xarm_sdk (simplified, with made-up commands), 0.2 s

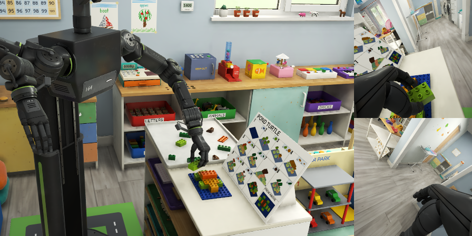R 277 -441 421, -1 0 -100, 92 -39 -1, 81, tips 13 -10 103, 18 89 104, 3 90 105, -11 90 102, -24 88 86. L 454 202 98, -7 -26 -96, -96 27 0, 26, tips 13 -21 104, 20 -60 105, 6 -60 105, -9 -36 47, -18 -35 43. Base. Camera 1013 -1094 910, -42 82 -40, 88 47 5
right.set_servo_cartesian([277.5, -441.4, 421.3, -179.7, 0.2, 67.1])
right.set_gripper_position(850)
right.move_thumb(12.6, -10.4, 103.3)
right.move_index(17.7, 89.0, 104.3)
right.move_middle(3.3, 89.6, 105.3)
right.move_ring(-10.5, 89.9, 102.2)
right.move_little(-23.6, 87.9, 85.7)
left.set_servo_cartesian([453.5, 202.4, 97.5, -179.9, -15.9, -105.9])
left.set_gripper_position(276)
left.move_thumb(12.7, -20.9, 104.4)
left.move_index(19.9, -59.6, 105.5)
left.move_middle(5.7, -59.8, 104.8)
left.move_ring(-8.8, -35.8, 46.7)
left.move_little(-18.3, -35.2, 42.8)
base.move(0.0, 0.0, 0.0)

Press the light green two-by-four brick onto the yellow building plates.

right.set_servo_cartesian([277.4, -441.2, 421.4, -179.7, 0.2, 67.1])
right.move_thumb(12.5, -10.3, 103.3)
left.set_servo_cartesian([472.8, 199.0, 97.3, -179.4, -15.8, -93.5])
left.set_gripper_position(116)
left.move_thumb(14.3, -37.4, 99.8)
left.move_index(18.9, -50.1, 103.5)
left.move_middle(4.6, -51.3, 102.3)
left.move_ring(-8.5, -35.6, 46.8)
left.move_little(-17.9, -34.8, 43.2)
